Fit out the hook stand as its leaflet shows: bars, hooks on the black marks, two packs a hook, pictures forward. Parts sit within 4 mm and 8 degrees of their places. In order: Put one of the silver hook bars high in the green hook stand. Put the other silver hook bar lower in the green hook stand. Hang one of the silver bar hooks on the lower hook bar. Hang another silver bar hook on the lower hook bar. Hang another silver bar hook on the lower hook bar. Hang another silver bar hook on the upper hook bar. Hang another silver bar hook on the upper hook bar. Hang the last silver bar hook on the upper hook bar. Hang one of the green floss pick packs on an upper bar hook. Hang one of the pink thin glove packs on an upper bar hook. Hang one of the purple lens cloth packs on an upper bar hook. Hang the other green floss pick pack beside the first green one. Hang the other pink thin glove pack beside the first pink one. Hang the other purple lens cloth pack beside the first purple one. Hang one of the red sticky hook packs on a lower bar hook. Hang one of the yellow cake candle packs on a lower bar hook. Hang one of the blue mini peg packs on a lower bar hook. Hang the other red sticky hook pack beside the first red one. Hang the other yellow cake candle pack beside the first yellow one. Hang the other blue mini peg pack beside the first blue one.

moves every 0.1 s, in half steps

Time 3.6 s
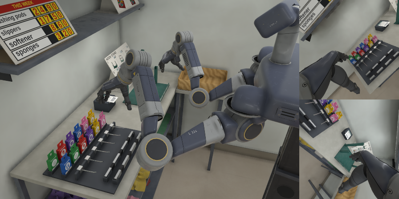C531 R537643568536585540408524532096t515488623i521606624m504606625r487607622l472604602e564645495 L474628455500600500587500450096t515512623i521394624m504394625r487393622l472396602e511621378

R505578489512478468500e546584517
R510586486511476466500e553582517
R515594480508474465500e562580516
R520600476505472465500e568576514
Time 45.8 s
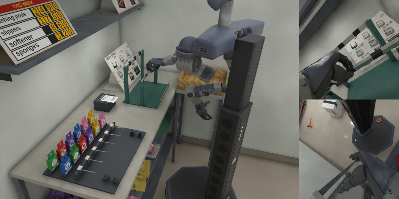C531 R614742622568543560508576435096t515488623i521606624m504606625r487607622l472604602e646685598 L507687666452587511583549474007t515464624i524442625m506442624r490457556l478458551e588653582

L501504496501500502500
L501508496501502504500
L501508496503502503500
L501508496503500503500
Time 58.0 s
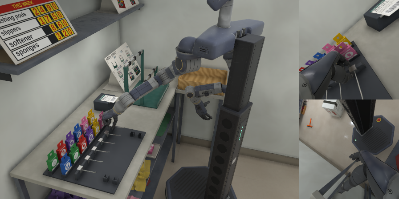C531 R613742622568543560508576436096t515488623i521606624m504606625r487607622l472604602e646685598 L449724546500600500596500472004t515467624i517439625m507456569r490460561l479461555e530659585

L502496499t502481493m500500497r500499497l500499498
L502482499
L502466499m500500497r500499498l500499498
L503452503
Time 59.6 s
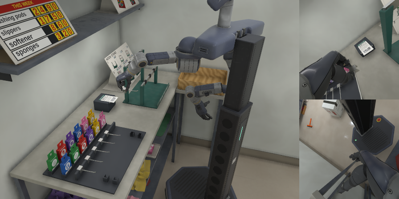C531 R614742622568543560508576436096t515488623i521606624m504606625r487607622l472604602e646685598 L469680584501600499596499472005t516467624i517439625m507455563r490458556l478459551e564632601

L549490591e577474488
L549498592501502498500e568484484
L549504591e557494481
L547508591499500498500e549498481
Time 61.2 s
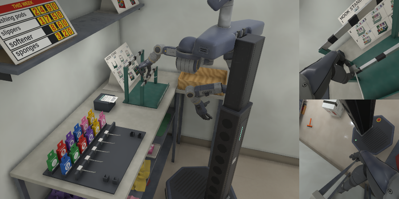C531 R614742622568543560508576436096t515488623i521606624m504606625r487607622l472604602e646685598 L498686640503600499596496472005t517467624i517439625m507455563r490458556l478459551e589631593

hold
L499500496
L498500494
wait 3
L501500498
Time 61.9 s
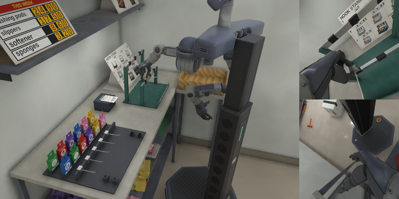C531 R614742622568543560508576436096t515488623i521606624m504606625r487607622l472604602e646685598 L497686639503600499596496472005t517467624i517439625m507455563r490458556l478459551e589632593

L501502498499500502500
L501506498497500505500
L501508496498500507500
L501510496
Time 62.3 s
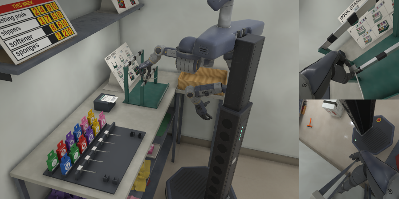C531 R614742622568543560508576436096t515488623i521606624m504606625r487607622l472604602e646685598 L497688639500600497596499472005t517467624i517439625m507455563r490458556l478459551e589634592

L501510496
L501510496
L501510498
L499510498
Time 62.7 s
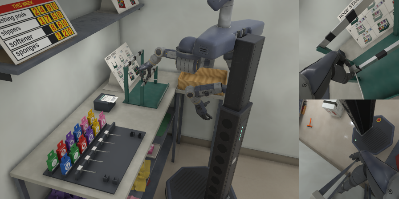C531 R614742622568543560508576436096t515488623i521606624m504606625r487607622l472604602e646685598 L498690639500600497596499472005t517467624i517439625m507455563r490458556l478459551e589636591

L499508498
L501508498
L501510498
L499510496
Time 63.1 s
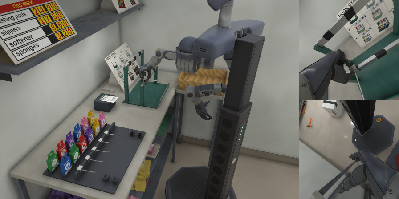C531 R614742622568543560508576436096t515488623i521606624m504606625r487607622l472604602e646685598 L498692639500600497596499472005t517467624i517439625m507455563r490458556l478459551e589637591

L499510496
L501510498
L501508498
L501504498
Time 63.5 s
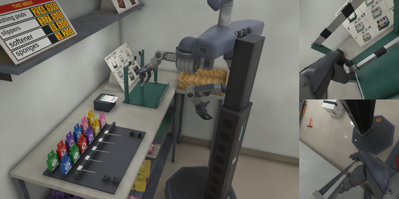C531 R614742622568543560508576436096t515488623i521606624m504606625r487607622l472604602e646685598 L497695639500600497596499472005t517467624i517439625m507455563r490458556l478459551e589638590

hold
hold
Lt502487496i501515495
Lt501496499i500504499
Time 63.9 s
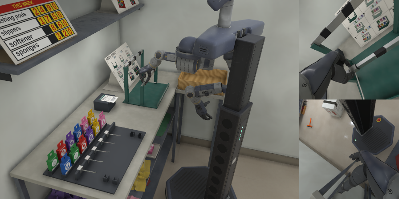C531 R614742622568543560508576436096t515488623i521606624m504606625r487607622l472604602e646685598 L498695639500600497596499472005t517467624i517439626m507455563r490458556l478459551e589639590

Lt500501500i500499500
Lt500502500i500498500
Lt500503500i500497500
Lt500504500i500496500m500500501r500500501
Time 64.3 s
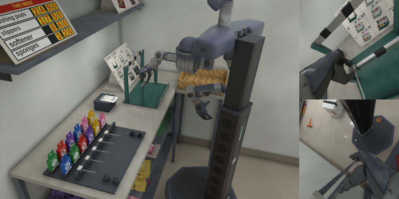C531 R614742622568543560508576436096t515488623i521606624m504606625r487607622l472604602e646685598 L498695639500600497596499472010t517470624i517435626m507455563r490458556l478459551e589639590

Lt499506500i499495500m500501505r500502503l500501504
Lm500502507r500502506l500501503
Lt499503500i499498500m500501507r500501504l501502506
Lt499501500i499499500m499500506l501501504
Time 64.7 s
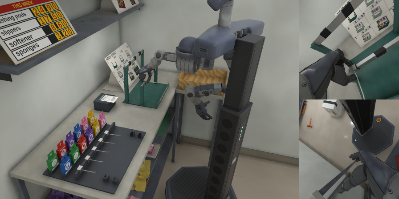C531 R614742622568543560508576436096t515488623i521606624m504606625r487607622l472604602e646685598 L498695639500600497596499472016t516475624i516431626m507457571r490459561l479461556e589639590

L499496498r500500502l501501504
L499482498r500500502l500500502
L499468496m500500501r500500502l500500502e503480505
L496470486r500500502e505478505
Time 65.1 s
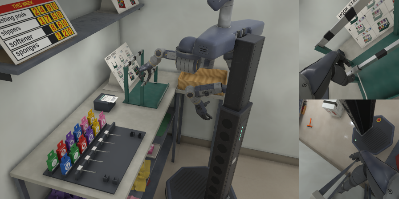C531 R614742622568543560508576436096t515488623i521606624m504606625r487607622l472604602e646685598 L497691639500600498596500472017t516475624i516430626m506457573r490459564l478461559e589636591

L491480473r500500502
L482486455r500500502
L472490435
L465494416e499496502
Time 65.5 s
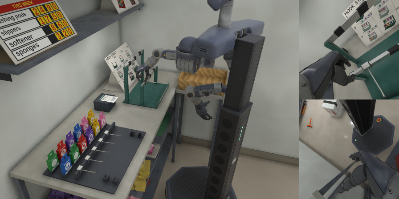C531 R614742622568543560508576435096t515488623i521606624m504606625r487607622l472604602e646685598 L492688627500600498596500472017t516475624i516430626m506457574r490459566l479461560e590634591

L461496407e492492508
L460496403e482498511
L458498404e473506513
L458502404e464516514
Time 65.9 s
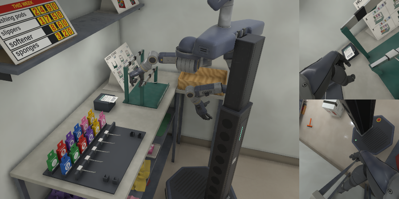C531 R614742622568543560508576436096t515488623i521606624m504606625r487607622l472604602e646685598 L483688606500600498596500472017t516475624i516430626m506457574r490459566l479461560e586634594

L458504404e456524514
L458506405e446526514
L458510405e437530512
L457514406e428534509
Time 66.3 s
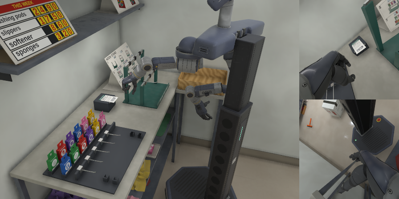C531 R614742622568543560508576436096t515488623i521606624m504606625r487607622l472604602e646685598 L474690586500600498596500472017t516475624i516430626m506457574r490459566l479461560e574640597

L457516406502500499500e421538504
L457520408e415540498
L456526410e413540490
L456530412e412540482
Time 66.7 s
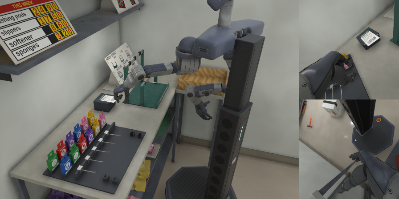C531 R613742622568543560508576436096t515488623i521606624m504606625r487607622l472604602e646685598 L463695566500600498596499471017t516475624i516430626m506457574r490459566l479461560e555649596

L456534412e412538474
L457538414502500501500e415538467
L457542416e419536459
L458544418e424532454
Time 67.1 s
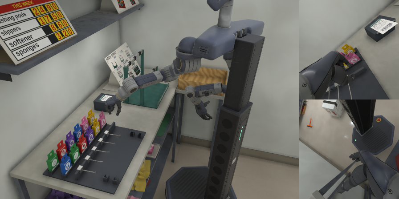C531 R613742622568543560508576436096t515488623i521606624m504606625r487607622l472604602e646685598 L453704547500600500596500471017t516475624i516430626m506457574r490459566l479461560e536657589

L460544420500500500500e429526451
L464540427e440522452
L469534436e449518456
L477526452
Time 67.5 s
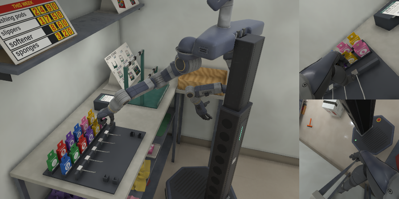C531 R613742622568543560508576436096t515488623i521606624m504606625r487607622l472604602e646685598 L445713531501600500596499471017t516475624i516430626m506457574r490459566l479461560e521662578

L486518469
L496508485
hold
hold
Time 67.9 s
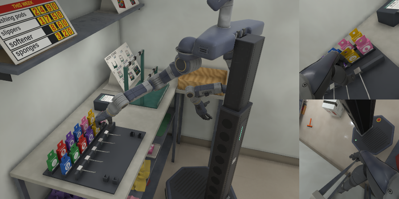C531 R613742622568543560508576436096t515488623i521606624m504606625r487607622l472604602e646685598 L444715529500600500596500471017t516475624i516430626m506457574r490459566l479461560e518664575

hold
hold
L502498501
L503498503
hold
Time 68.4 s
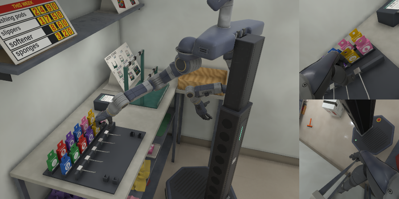C531 R613742622568543560508576436096t515488623i521606624m504606625r487607622l472604602e646685598 L444715529500600500596500471017t516475624i516430626m506457574r490459566l479461560e519664575

hold
L502500499
L502510499
L502520499
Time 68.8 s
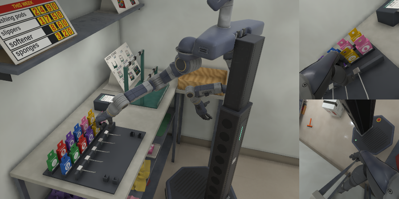C531 R613742622568543560508576436096t515488623i521606624m504606625r487607622l472604602e646685598 L444716529500600500596500471017t516475624i516430626m506457574r490459566l479461560e519664575

L502526499
L502530499
L504528499e503504495
L504522499
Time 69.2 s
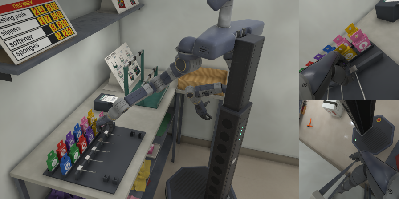C531 R613742622568543560508576436096t515488623i521606624m504606625r487607622l472604602e646685598 L444723529500600500596500471017t516475624i516430626m506457574r490459566l479461560e520666573

L502512499
hold
hold
Lt500496500i500505500
Lt500495500i500506500
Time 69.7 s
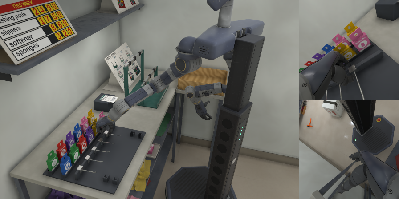C531 R613742622568543560508576436096t515488623i521606624m504606625r487607622l472604602e646685598 L444724529500600500596500471016t515475624i516431626m506457574r490459566l479461560e521666573

Li500506499
Lt500496500i500507500
Lt499496500i500506500
Li499500500
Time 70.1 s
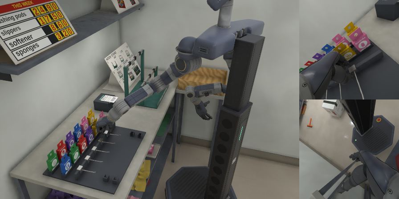C531 R613742622568543560508576436096t515488623i521606624m504606625r487607622l472604602e646685598 L444724529500600500596500471007t515470624i515438626m506457574r490459566l479461560e521666573

L502498499t500500499i500504499
Lt501493498i502511497m500500499r500500499l500500499
Lt502486495i503518494m500500497r500500497l501500497
Lt502480494i504522492
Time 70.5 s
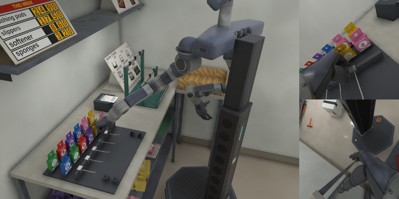C531 R613742622568543560508576436096t515488623i521606624m504606625r487607622l472604602e646685598 L444724529500600500596500471006t515469624i516439626m506456573r490459565l478461559e521666573

Lm500500497r500500497
Lm500500497r500500497l501500497
Lm500500497
Lm500500497r500500497
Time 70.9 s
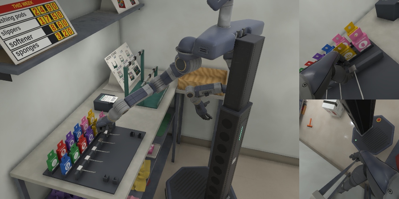C531 R613742622568543560508576436096t515488623i521606624m504606625r487607622l472604602e646685598 L444724529500600500596500471005t516468624i517440626m506456568r490460561l479461555e521666573

Lm500500497r500500497l500500498
L502496499
L502482499m500500497r500499497l500499498
L504464499
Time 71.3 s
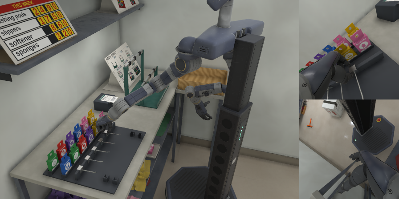C531 R613742622568543560508576436096t515488623i521606624m504606625r487607622l472604602e646685598 L444721529500600500596500471005t516468624i517440626m506456565r490459558l479460553e520666573

L504454501
L506452507m500499498r499499499l500499499e493484514
L514454521e506482523
L524456537e525484533
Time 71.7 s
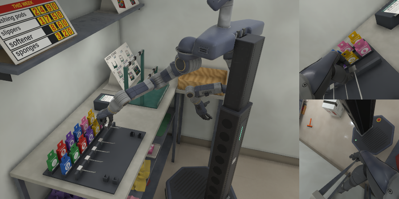C531 R613742622568543560508576436096t515488623i521606624m504606625r487607622l472604602e646685598 L445712531500600500596500471005t515468624i517440626m506455563r490458557l479459551e521663577

L535450553t503482493r500498499l500499499e540482541
L542444565e552476548
L546442571e560472548
L546442573501500498500e564468545
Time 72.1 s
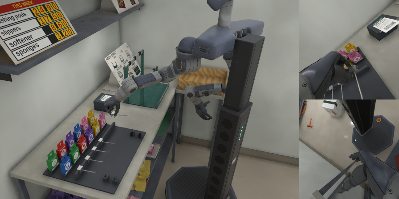C531 R613742622568543560508576436096t515488623i521606624m504606625r487607622l472604602e646685598 L455699547500600500596500471005t516468624i517440626m506455563r490457556l478458551e532658587

L545444575e569466542
L545446577499500498500e574464536
L544450579e577464531
L544452581e579462525
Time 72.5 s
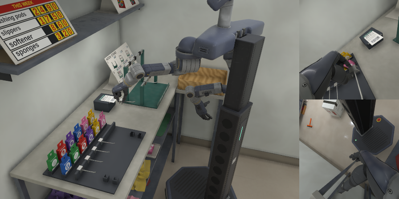C531 R613742622568543560508576436096t515488623i521606624m504606625r487607622l472604602e646685598 L465688565501600499596499471005t516468624i517440626m506455563r490457556l478458551e549650595

L545456583e581462516
L543460584499500498500e581464510
L541468586e577466502
L542472588e575470495
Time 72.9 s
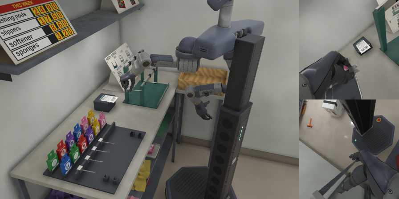C531 R614742622568543560508576436096t515488623i521606624m504606625r487607622l472604602e646685598 L474680584502600499596498472005t516468624i517440626m506455563r490457556l478458551e568642597

L541476591e568474490
L541482593e559478487
L541488593499500498500e552482486
L539492593
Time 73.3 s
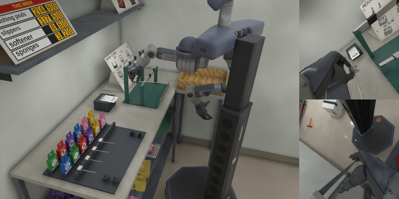C531 R614742622568543560508576436096t515488623i521606624m504606625r487607622l472604602e646685598 L484676605502600498596497472005t516468624i517440626m506455563r490457556l478458551e582637595

L537498594
L538500596t504481494
L536504596e513494494
L535510594e506494498
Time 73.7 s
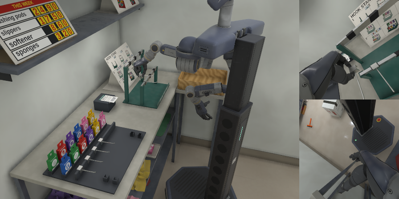C531 R614742622568543560508576436096t515488623i521606624m504606625r487607622l472604602e646685598 L492677627502600498596497472006t517468624i517440626m506455563r490457556l478458551e587636592

L535512592501500498500
L535514594
L533518593
L532520591e480502509
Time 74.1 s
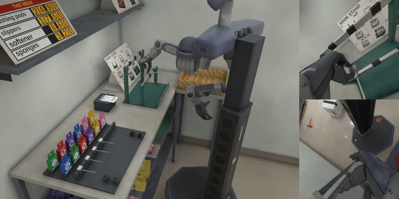C531 R614742622568543560508576436096t515488623i521606624m504606625r487607622l472604602e646685598 L499681649503600498596496472006t518468624i517440626m506455563r490457556l478458551e585637593

L530520583e476496512
L528518573e473498513
L521516555e476500511
L514512536
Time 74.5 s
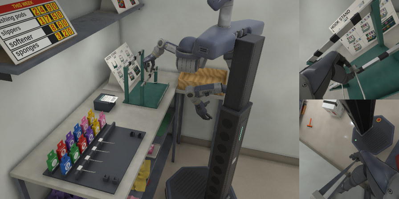C531 R614743622568543560508576435096t515488623i521606624m504606625r487607622l472604602e646685598 L504685663503600498596496472006t518468624i517440626m506455563r490457556l478458551e579637596

L507506517
hold
hold
hold
hold
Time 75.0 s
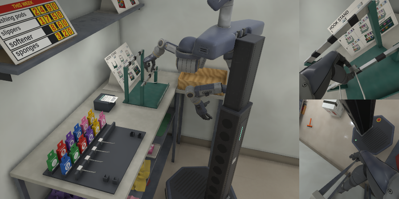C531 R614742622568543560508576436096t515488623i521606624m504606625r487607622l472604602e646685598 L505686665503600498596496472006t518468624i517440626m506455563r490457556l478458551e578637596

hold
L498498494t501481494
hold
hold
hold
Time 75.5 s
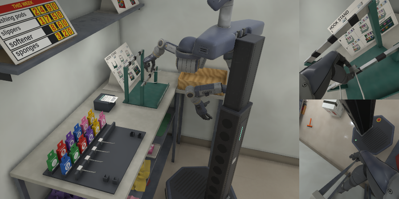C531 R614742622568543560508576436096t515488623i521606624m504606625r487607622l472604602e646685598 L505686665503600498596496472006t517468624i517440626m506455563r490457556l478458551e578637596

L499500496501502502500
L499502496501504504500
L501504496501504504500
L501504496501504504500
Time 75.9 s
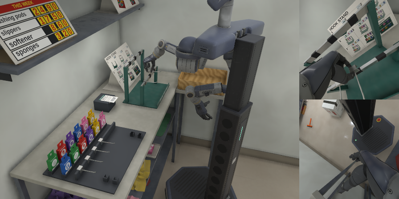C531 R614742622568543560508576435096t515488623i521606624m504606625r487607622l472604602e646685598 L505687665501600499595498470006t517468624i517440626m506455563r490457556l478458551e579638595

L501506496499504504500
L501508496
L501510498501502502500
L499510498
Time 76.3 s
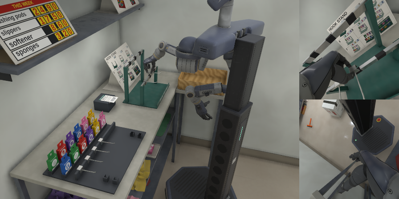C531 R614742622568543560508576435096t515488623i521606624m504606625r487607622l472604602e646685598 L505689664499600498595500467006t517468624i517440626m506455563r490457556l478458551e579640595

L499510496
L499510496
L501510498
L501510498
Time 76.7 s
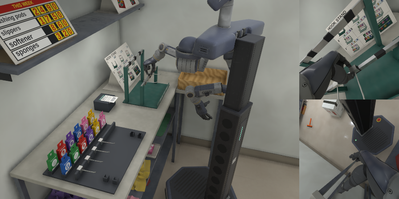C531 R614742622568543560508576436096t515488623i521606624m504606625r487607622l472604602e646685598 L505691664499600498595501467006t517468624i517440626m506455563r490457556l478458551e579642594

L501510498
L499508496
L499508496
L501510498
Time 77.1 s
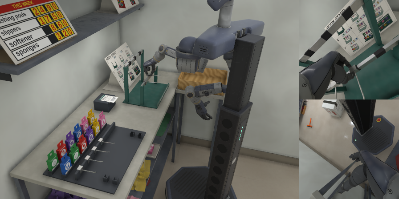C531 R614742622568543560508576436096t515488623i521606624m504606625r487607622l472604602e646685598 L505694664499600498595501467006t517468624i517440626m506455563r490457556l478458551e579643594

L501508498
hold
hold
Lt502484494i502517493
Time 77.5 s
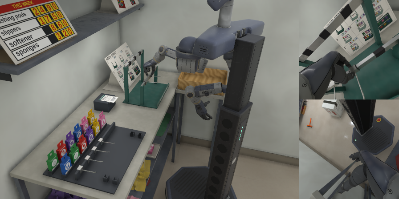C531 R614742622568543560508576436096t515488623i521606624m504606625r487607622l472604602e646685598 L505695664499600498595501467006t517468624i517440626m506455563r490457556l478458551e578643593

Lt500493498i500507498
Lt500501500i500499500
Lt500502500i500498500
Lt500503500i500497500
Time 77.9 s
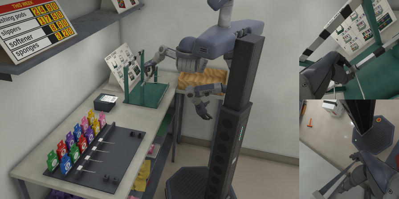C531 R614742622568543560508576436096t515488623i521606624m504606625r487607622l472604602e646685598 L505695664499600498595501467008t517470624i517438626m506455563r490457556l478458551e579643593

Lt500504500i500497500
Lt499507500i499492499m500501504r500502504l500501503
Lt499504500i499494499m500501506
Lt499502500m500500506r500502507l501502506
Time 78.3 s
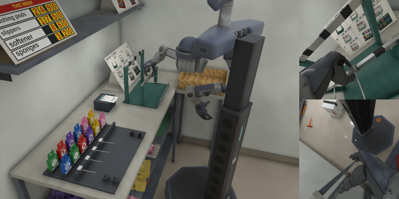C531 R614742622568543560508576436096t515488623i521606624m504606625r487607622l472604602e646685598 L505695664499600498595501467017t516476624i516432625m506456566r490458559l478459553e578643593

Li499499500m500500506r500500504l500501503
Lm500500505r500500504l500500503
L499486496m500501504r500500502l500500502
L499470496m500500502r500500502e505482505
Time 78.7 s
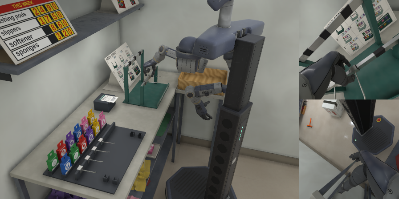C531 R614742622568543560508576436096t515488623i521606624m504606625r487607622l472604602e646685598 L505695664499600498595500467018t516476624i515430625m506456572r490459563l478460557e579643594

L497466488m500500502r500500502e509482504
L493472475t499500500m500500501l501500501e514490498
L485476452r500501501e521496492
L477478429502500499500e527498487
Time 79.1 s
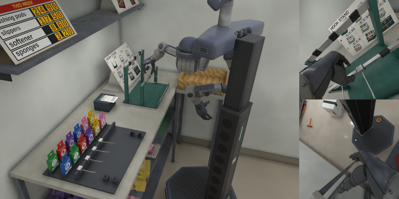C531 R614743622568543560508576435096t515488623i521606624m504606625r487607622l472604602e646685598 L503688661499600499594501467018t515476624i515430625m506457574r490459565l479460558e582640593

L470480411l500501501e529500484
L468480401502500499500e526500487
L467482397502498499500e518500491
L464484396502498499500e511498495
